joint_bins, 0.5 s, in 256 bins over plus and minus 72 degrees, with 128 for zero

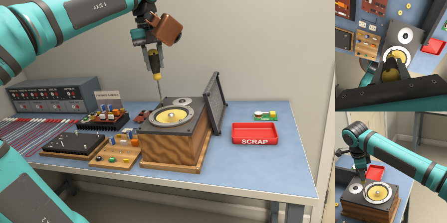R joints 15 -18 98 0 99 134, 444 -106 309, 0 0 -100, 51 -86 1, 32. Camera -232 -413 476, 84 36 -42, 33 -93 -15

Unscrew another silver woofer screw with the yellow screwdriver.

128 128 128 128 128 128 52
